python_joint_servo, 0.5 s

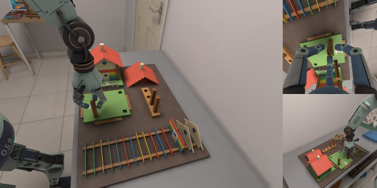R joints -9 18 127 -8 28 -120, 364 47 913, 1 -4 -100, -72 69 -4, 32, tips 0 -24 147, 20 12 146, -21 12 147. Torso joints 283. Base. Camera 409 -334 1320, 25 67 -70, 96 -27 8
arm.servo_j([-0.154, 0.312, 2.215, -0.139, 0.485, -2.099])
arm.gripper.move(0.032)
arm.move_thumb(0.000, -0.024, 0.147)
arm.move_index(0.020, 0.012, 0.146)
arm.move_middle(-0.021, 0.012, 0.147)
torso.move(0.283)
base.move(0.000, 0.000, 0.000)

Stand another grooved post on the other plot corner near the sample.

arm.servo_j([-0.142, 0.313, 2.031, -0.093, 0.666, -2.156])
arm.gripper.move(0.033)
arm.move_thumb(0.000, -0.025, 0.147)
arm.move_index(0.021, 0.012, 0.146)
arm.move_middle(-0.022, 0.012, 0.147)
